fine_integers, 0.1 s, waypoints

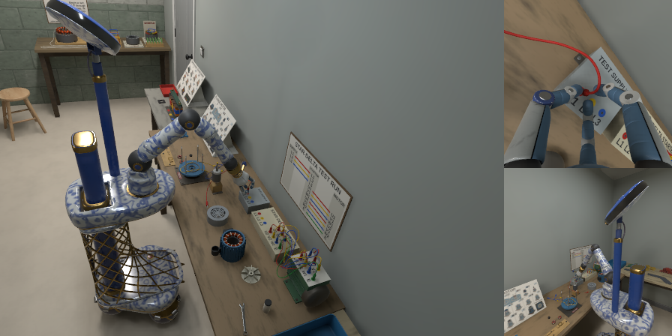R 616 -99 103, 52 6 -85, 30 -95 12, 20, tips 0 -18 147, 16 9 147, -15 9 146. Base. Camera -66 -1369 1302, 38 71 -59, 91 -40 11
61597,-9886,10282,29501,5101,8507,2024,0,-1840,14684,1587,911,14676,-1534,878,14640,0,0,0

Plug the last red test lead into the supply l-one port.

61560,-9926,10399,30203,5710,5335,2024,0,-1893,14649,1554,903,14664,-1539,873,14646,4,38,0
